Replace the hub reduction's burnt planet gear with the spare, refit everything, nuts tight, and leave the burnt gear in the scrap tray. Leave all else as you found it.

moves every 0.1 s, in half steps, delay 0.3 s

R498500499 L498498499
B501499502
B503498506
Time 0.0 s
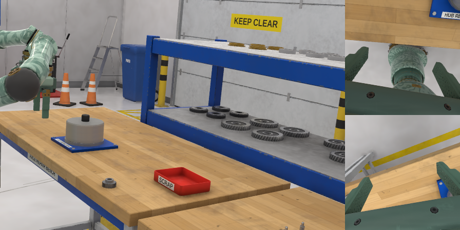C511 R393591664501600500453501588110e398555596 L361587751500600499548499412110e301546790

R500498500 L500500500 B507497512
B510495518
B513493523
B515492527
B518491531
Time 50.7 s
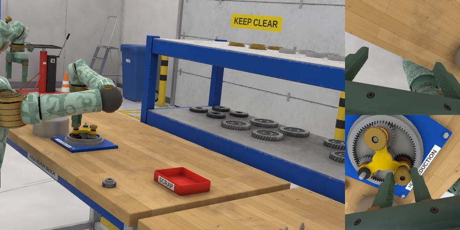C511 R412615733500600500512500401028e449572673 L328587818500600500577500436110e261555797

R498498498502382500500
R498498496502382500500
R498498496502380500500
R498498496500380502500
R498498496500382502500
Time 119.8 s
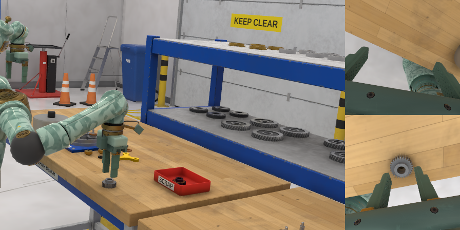C511 R457625623500600500559500419040e406596579 L327587818500600500577500436110e261555797

R504510502
R508520505e502494500
R506520505
R500516502
R500508500
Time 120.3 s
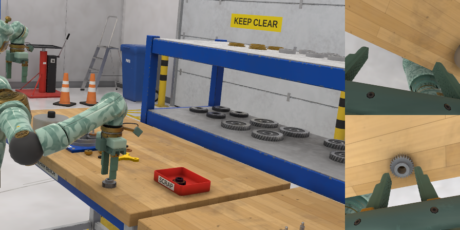C511 R458627624499600500559501419040e406595579 L328587818500600500577500436110e261555797

hold
hold
R498500500500500500460
hold
hold
hold
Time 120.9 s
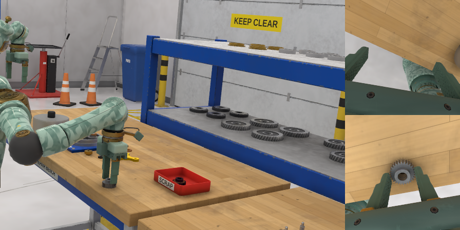C511 R458630624499600500559501419040e406595579 L328587818500600500577500436110e261555797

R500496500
R500478502e502478498
R495458508500498500500e506462499
R484450534e516460504
R473454563e531464513
R465462585e542474521
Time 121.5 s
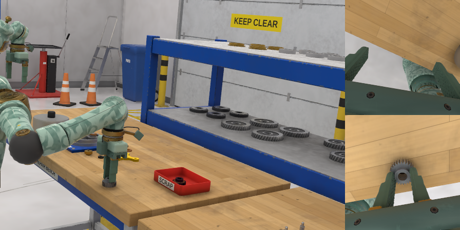C511 R458625625499600500559500419025e407591579 L328587818500600500577500436110e261555797

R460470592e553488530
R457476596502498500500e564498541
R457478596e569498550
R457480598e574494560
R457484598e575492569
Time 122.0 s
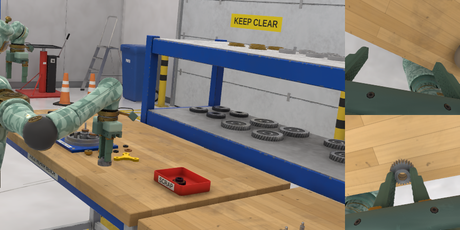C511 R449616644500600499560500420025e419585586 L328587818500600500577500436110e261555797

R457484598
R457484598500498500500
R457486598
R457488600e555472603
R457488598e545476605
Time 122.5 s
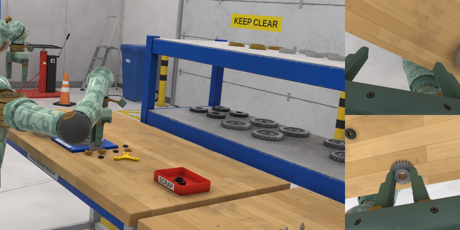C511 R438612671500600500560500420025e440582607 L328587818500600500577500436110e261555797

R457488596e536482613
R455490598e527486618
R455488600502498500500e517486619
R457490598e505488619
R457492598e496486614
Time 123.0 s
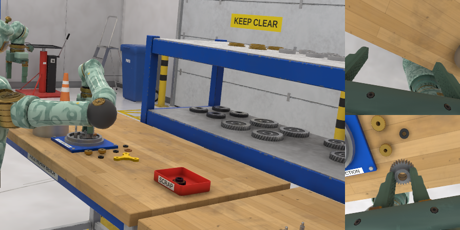C511 R427609698500600499561499421025e452576638 L328587818500600500577500436110e261555797

R460492594e488488605
R462492588
R470494569502498500500
R479494548
R489496525
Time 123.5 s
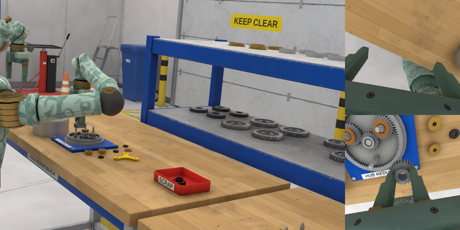C511 R415607724500600499562500421025e450573668 L328587818500600500577500436110e261555797

hold
hold
hold
hold
R500502500
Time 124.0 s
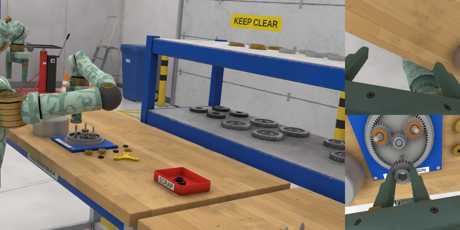C511 R411607733499600500562500422025e448572675 L328587818500600500577500436110e261555797

R500508500500502500500
R500516498
R500524498
R500530500
R500534498
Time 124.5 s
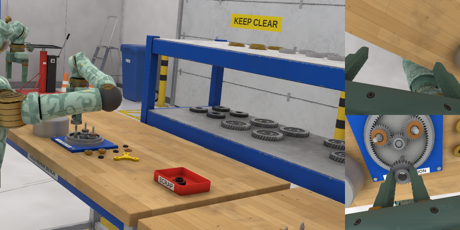C511 R412609733499600500562501421025e449574675 L328587818500600500577500436110e261555797

R498532498
R498524498
R498512500
hold
hold
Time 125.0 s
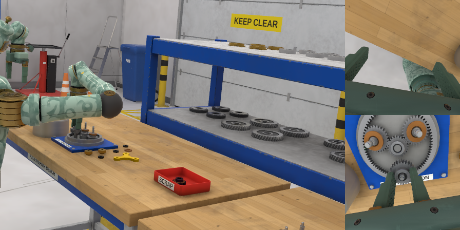C511 R412617733499600500562501421025e449579674 L328587818500600500577500436110e261555797

R500498498
R500500498
R500510498
R500520498
R500520500
R500516500500500498500
R500510498
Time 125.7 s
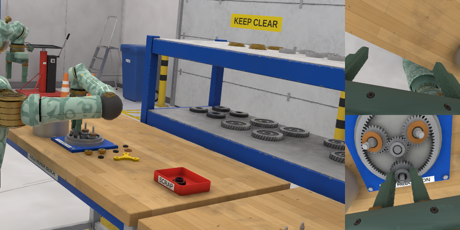C511 R412620733499600500562501421025e450581674 L327587818500600500577500436110e261555797

R500506498
hold
hold
hold
R500500498500500500515
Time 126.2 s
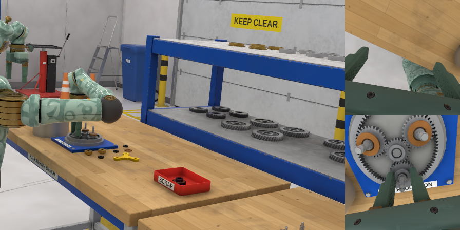C511 R412623733500600500562500421025e450583674 L328587818500600500577500436110e261555797

hold
hold
hold
R498486500
R498466500
R500442500
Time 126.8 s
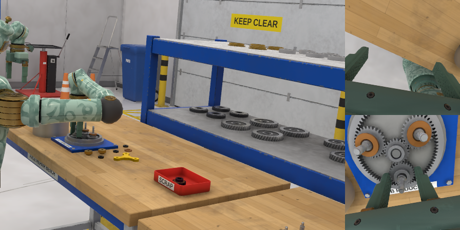C511 R412624733500600500562500421040e450583674 L328587818500600500577500436110e261555797

R504422498
R523428496
R555452494500502500500
R579484493
R593510492
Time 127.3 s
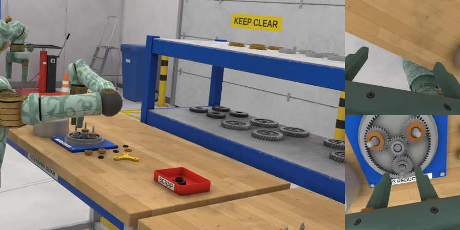C511 R414608733500600500562500421040e449573673 L327587818500600500577500436110e261555797

R595526492500502500500
R594536490
R592544490
R589548492500502498500
R585550491
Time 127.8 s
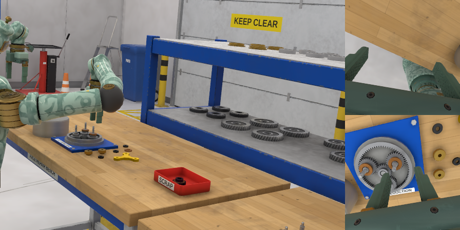C511 R436610731499600500560501420040e451573662 L328587818500600500577500436110e261555797

R579548493
R567544493500502498500
R547536495
R526524497
R510508499
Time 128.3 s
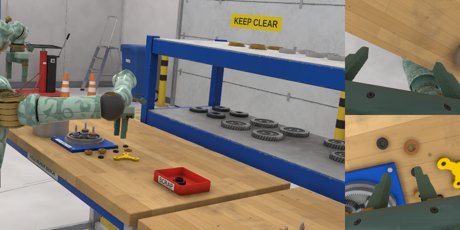C511 R461624729499600500559501419040e453579658 L328587818500600500577500436110e261555797

hold
hold
R498514500
R500526498
R500526498
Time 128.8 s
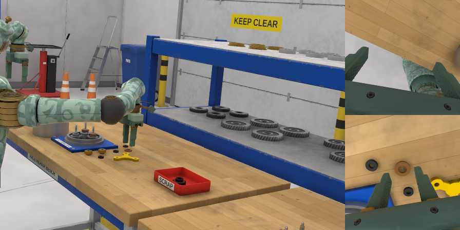C511 R464627729500600500559500419040e453580658 L328587818500600500577500436110e261555797

R500518500
R500510500
hold
hold
R498498498500500500460
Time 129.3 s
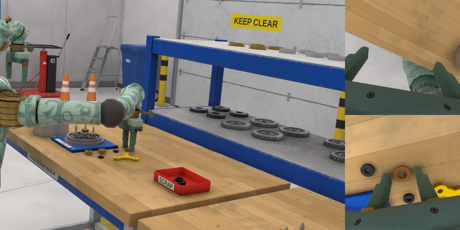C511 R464633729500600500559500419040e453583658 L328587818500600500577500436110e261555797

hold
hold
R500498500
R498494500
R496478500
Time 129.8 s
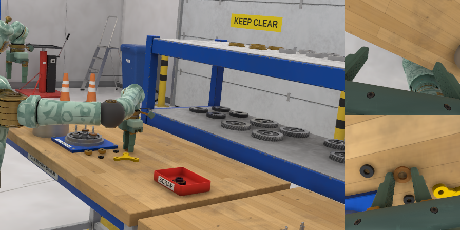C511 R464633729500600500559500419028e453583658 L328587818500600500577500436110e261555797

R490458501
R468440502
R445432504
R427438506
R415448507
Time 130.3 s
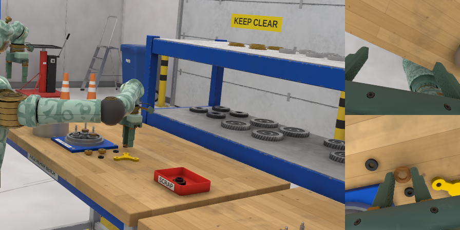C511 R459623729500600500559500419028e453579658 L328587818500600500577500436110e261555797

R407460506
R405468508
R401474507
R401480507e494504536
R405486508
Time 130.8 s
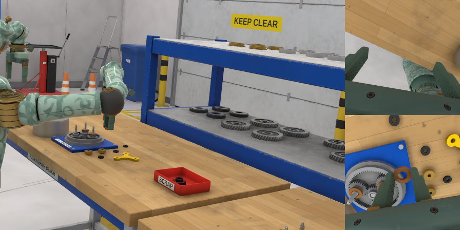C511 R435611731500600500559500419028e451573662 L328587818500600500577500436110e261555797

R411494506
R431504505
R453510503
R478506502
hold
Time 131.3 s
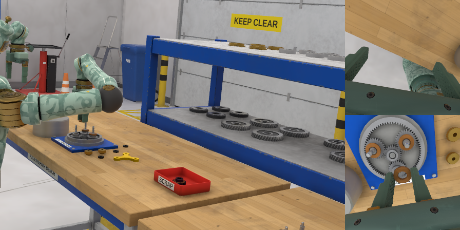C511 R413610733500600500559500419028e449574673 L327587818500600500577500436110e261555797

R498500500
hold
hold
R500504498
R500510498
R500518498
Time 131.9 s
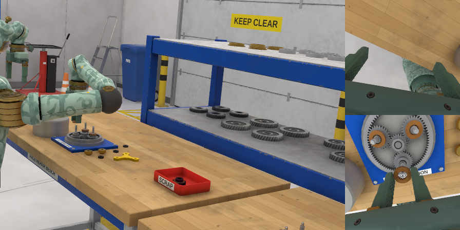C511 R411610733500600500559500419028e449575675 L328587818500600500577500436110e261555797

R500526498
R500532500
R498532500
R498526498
R500518498
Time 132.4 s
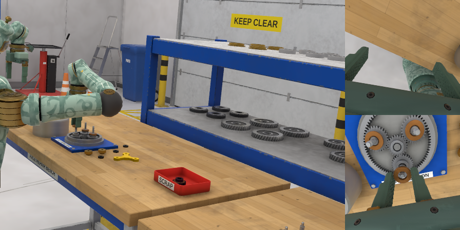C511 R411617733500600500559500419028e449579674 L328587818500600500577500436110e261555797

R500512498
R500510500
hold
hold
hold
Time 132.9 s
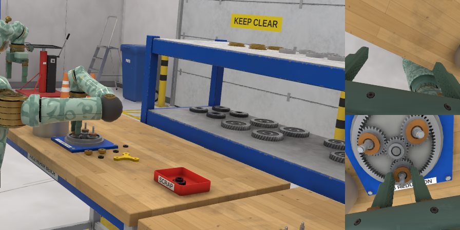C511 R412621733500600500559500419028e450582674 L328587818500600500577500436110e261555797

R498502500500500500512
hold
hold
hold
R500484498
R500462498
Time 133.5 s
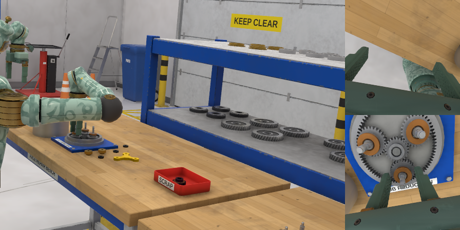C511 R411622733500600500559500419040e450582674 L328587818500600500577500436110e261555797

R500442498500508500500
R502430496500524500500
R522440482500538500500
R552470461500552500500
R574498446500560500500
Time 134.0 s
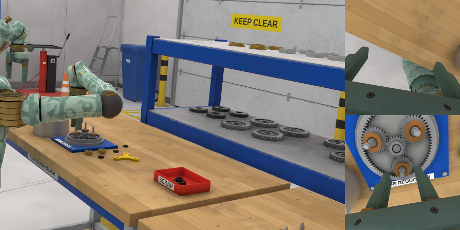C511 R412613733500600500555500416040e449575674 L328587818500600500577500436110e261555797

R583518441500562500500
R585530439498562500539
R583536441498560500500
R583540441498560500500
R583542441498562498500
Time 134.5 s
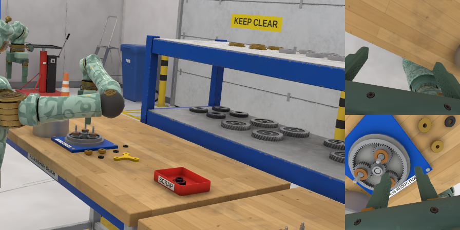C511 R431611719500600501499501400045e453578654 L328587818500600500577500436110e261555797

R581542440498562498500
R577542444500562498500
R566536453500560498500
R548528463498560500500
R529518477498548500500
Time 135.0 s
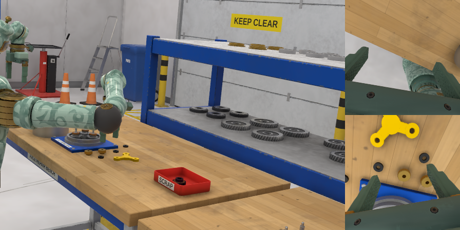C511 R453622703500600501443500418079e451585633 L328587818500600500577500436110e261555797

R511506491
R502500498500504498500
hold
hold
R500514500
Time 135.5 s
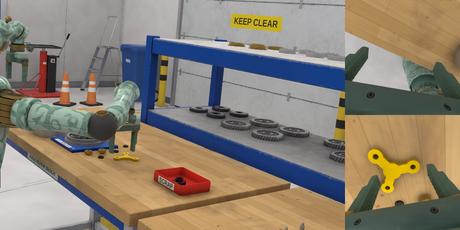C511 R461626698500600500419500441079e450587629 L328587818500600500577500436110e261555797

R500530500
R500532498
R500522498
R500510500
hold
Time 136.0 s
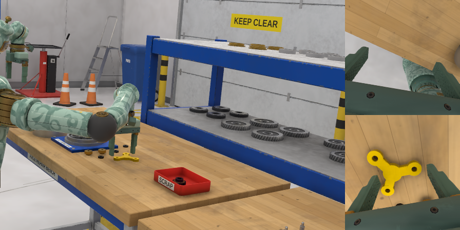C511 R461631698500600500419500441079e450589628 L328587818500600500577500436110e261555797

hold
R498498500500500500460
R498498498500500500460
R500500498500500500460
R500500500500500500490
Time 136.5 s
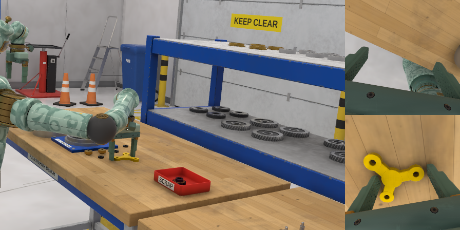C511 R461633698500600500419500441079e450590628 L328587818500600500577500436110e261555797

R500496500500500500490
R498474502500500500490
R491450505
R472432521
R451424539
R436432555
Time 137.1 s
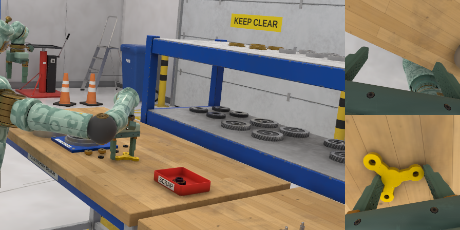C511 R460628699500600500419500441068e450588629 L328587818500600500577500436110e261555797

R427448562
R420460566e508480577
R418468568e501476583
R416476569e497482586
R416482567e490482587
